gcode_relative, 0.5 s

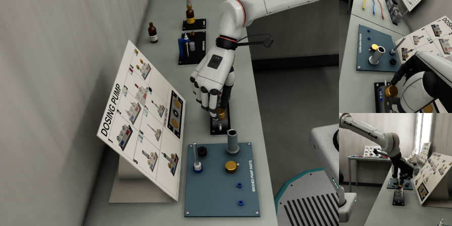R 497 -90 67, 1 0 -100, 71 70 1, 20, tips 16 37 177, 27 92 179, 10 63 98, -14 59 88, -31 58 79. Camera 636 726 793, 1 -76 -65, -99 10 -14

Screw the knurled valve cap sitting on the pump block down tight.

G91 G1 X-0.4 Y-0.4 Z-0.4 A0.0 B0.0 C0.0 S0.0
M100 (thumb) -0.1 19.3 -1.4
M100 (index) 4.0 -20.2 -2.9
